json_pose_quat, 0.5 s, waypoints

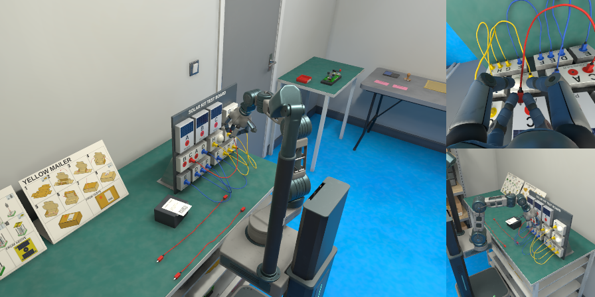R 462 -315 290, 47 -11 -88, 77 55 34, 28, tips 0 -29 157, 29 0 157, 0 18 159, -19 0 159. Base. Camera -444 1044 1214, 49 -69 -53, -80 -60 4
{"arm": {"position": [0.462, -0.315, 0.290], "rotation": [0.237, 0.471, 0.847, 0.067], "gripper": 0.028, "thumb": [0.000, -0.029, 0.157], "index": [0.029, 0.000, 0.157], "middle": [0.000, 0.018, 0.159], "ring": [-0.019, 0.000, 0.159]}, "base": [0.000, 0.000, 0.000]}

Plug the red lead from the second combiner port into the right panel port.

{"arm": {"position": [0.505, -0.314, 0.282], "rotation": [0.235, 0.366, 0.895, 0.099], "gripper": 0.014, "thumb": [0.000, -0.029, 0.158], "index": [0.028, 0.000, 0.158], "middle": [0.000, 0.004, 0.152], "ring": [-0.003, 0.000, 0.152]}}
